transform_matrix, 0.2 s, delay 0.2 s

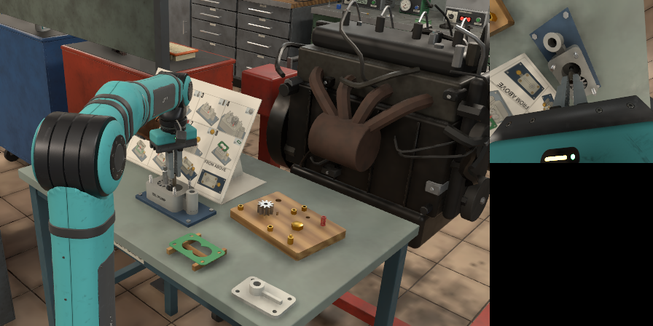R 543 375 939, 0 0 -100, -98 21 0, 9. Camera -257 -671 1583, 64 64 -42, 71 -70 4
matrix: -0.208 -0.978 -0.003 0.543 -0.978 0.208 -0.001 0.375 0.002 0.002 -1.000 0.939; gripper: 0.009

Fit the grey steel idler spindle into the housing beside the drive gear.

matrix: -0.208 -0.978 -0.003 0.543 -0.978 0.208 0.013 0.375 -0.013 0.006 -1.000 0.914; gripper: 0.000
